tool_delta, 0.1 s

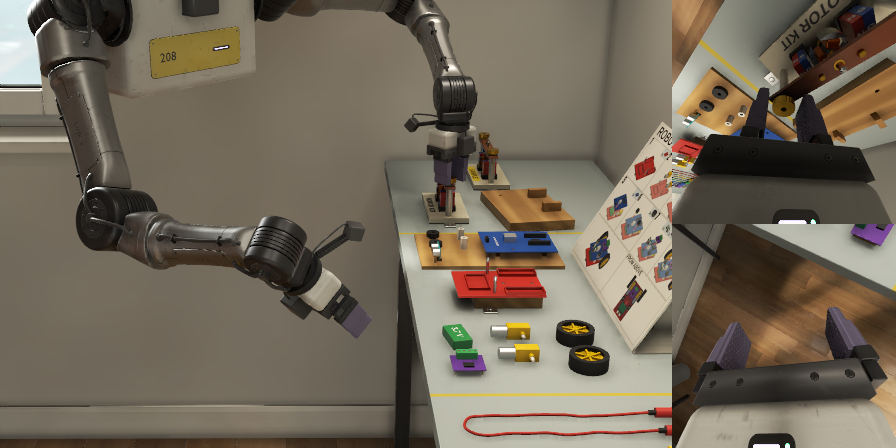R 4 652 1384, 51 74 44, 61 5 -79, 94. L 240 635 2005, 0 100 0, 76 0 66, 36. Base. Camera 1557, 0 35 94, 100 0 0

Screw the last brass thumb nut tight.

R500500500 L500500500500500446500 B500500500
